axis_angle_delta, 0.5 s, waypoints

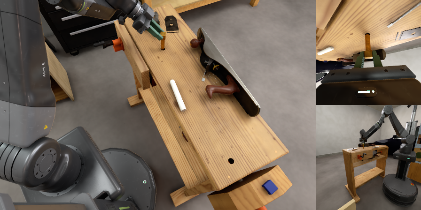R 261 -596 921, -54 -47 -70, 66 -75 0, 25. Camera -224 -199 1456, 37 -29 -88, -63 -78 -1

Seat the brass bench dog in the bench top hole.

position: 0.0 -0.1 -0.6; rotation: -0.66 0.75 0.04 0.6; gripper: 0.0
